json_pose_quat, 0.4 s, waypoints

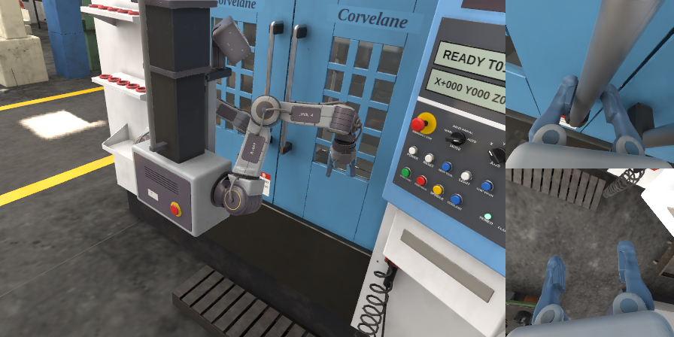R 329 -387 508, 14 -1 -99, 58 -81 9, 62. L 601 115 429, 92 18 -34, 19 -98 0, 28. Base. Camera -626 -757 1039, 70 53 -48, 63 -77 6
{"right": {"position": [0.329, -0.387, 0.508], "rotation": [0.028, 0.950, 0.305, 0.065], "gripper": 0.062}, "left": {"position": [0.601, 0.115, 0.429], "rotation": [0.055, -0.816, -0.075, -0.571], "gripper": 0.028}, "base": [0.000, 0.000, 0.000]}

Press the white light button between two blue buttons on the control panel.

{"right": {"position": [0.326, -0.460, 0.532], "rotation": [0.146, 0.931, 0.297, 0.156], "gripper": 0.004}, "left": {"position": [0.595, 0.118, 0.429], "rotation": [0.052, -0.816, -0.077, -0.571], "gripper": 0.072}}
